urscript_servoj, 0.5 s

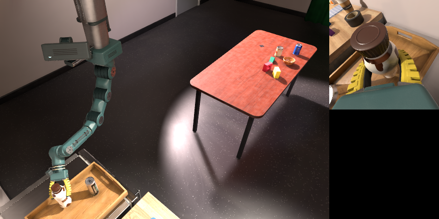R joints -14 34 9 62 27 -57 147, 657 196 246, 61 54 -58, 66 -75 0, 60. Torso joints 368. Base. Camera 860 990 1437, -61 -39 -69, -53 85 -2
servoj([-0.2398, 0.5979, 0.1571, 1.0755, 0.4741, -0.9868, 2.5685])
rq_move(89)
set_torso([0.368])
set_base([0.000, 0.000, 0.0000])

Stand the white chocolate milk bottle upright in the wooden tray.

servoj([-0.2349, 0.6257, 0.0956, 0.9866, 0.5269, -0.8803, 2.4911])
rq_move(116)
set_base([0.000, 0.000, -0.0003])
